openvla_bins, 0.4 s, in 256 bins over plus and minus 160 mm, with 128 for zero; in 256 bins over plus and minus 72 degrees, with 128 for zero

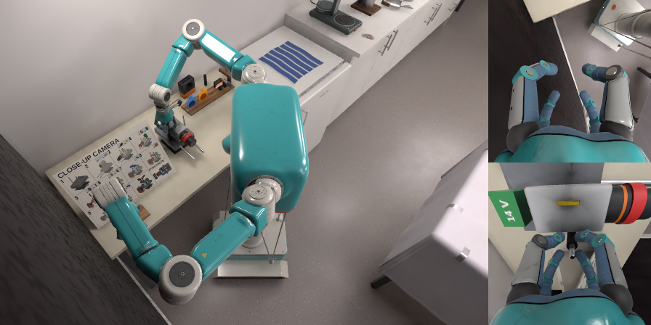R -359 -161 1414, -7 56 82, 0 83 -56, 28, tips 0 -19 126, 20 0 124, 0 22 122, -22 0 123. L -360 204 970, -4 56 83, 28 -79 55, 53, tips 0 33 123, 33 0 123, 0 -33 123, -33 0 123. Base. Camera 2064, 4 -56 -83

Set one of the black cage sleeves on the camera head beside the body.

128 124 122 128 128 128 62 128 122 126 131 128 127 128 129 129 127 128 128 128 128 128 128 128 128 107 128 128 128 128 128 128 128 128 128 128 128 128 128 128 128
